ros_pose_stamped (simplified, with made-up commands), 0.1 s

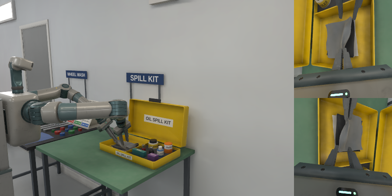R 672 -266 87, 38 24 -89, 93 -10 36, 36. L 692 -135 75, 37 -39 -84, -93 -16 -34, 4. Base. Camera -503 -1559 697, 73 66 -16, 67 -74 -1
right_pose: {position: {x: 0.6722, y: -0.2665, z: 0.0875}, orientation: {x: 0.707, y: 0.669, z: 0.225, w: 0.043}}
right_gripper: {position: 0.0365}
left_pose: {position: {x: 0.6918, y: -0.1346, z: 0.0753}, orientation: {x: 0.708, y: -0.648, z: 0.280, w: 0.017}}
left_gripper: {position: 0.0043}
base: {forward: 0.0000, left: 0.0000, turn_left: 0.000}

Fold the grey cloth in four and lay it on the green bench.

right_pose: {position: {x: 0.6773, y: -0.2632, z: 0.0621}, orientation: {x: 0.706, y: 0.669, z: 0.226, w: 0.043}}
left_pose: {position: {x: 0.6919, y: -0.1347, z: 0.0752}, orientation: {x: 0.708, y: -0.648, z: 0.280, w: 0.017}}
left_gripper: {position: 0.0064}
